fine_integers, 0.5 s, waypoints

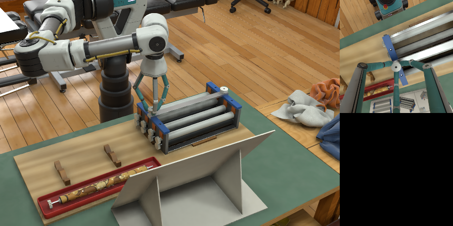R 502 -93 132, 0 -1 -100, 78 63 0, 22, tips 0 -18 199, 15 9 199, -15 9 199. Base. Camera 1524 -677 958, -69 44 -58, 51 86 4
50221,-9332,13195,13519,28325,-100,2201,0,-1802,19852,1486,854,19857,-1471,864,19872,0,0,0

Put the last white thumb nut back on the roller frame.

50225,-9311,12850,25534,18183,-77,701,0,585,19055,-1206,-1139,18563,1297,-1142,18499,3,2,3
